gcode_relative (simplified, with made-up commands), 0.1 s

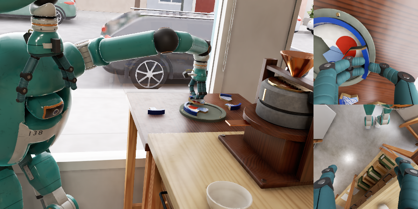R 345 -139 246, 0 0 -100, 0 100 0, 126, tips 0 -75 146, 12 74 147, -12 74 147. L 387 630 42, -1 0 -100, -85 53 1, 5, tips 0 13 129, 12 -9 130, -12 -9 130. Base. Camera 973 -603 513, -51 78 -36, 82 57 9

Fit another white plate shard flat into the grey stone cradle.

T2 G91 G1 X-0.3 Y-0.5 Z-2.6 A0.0 B0.0 C0.0 S0.0
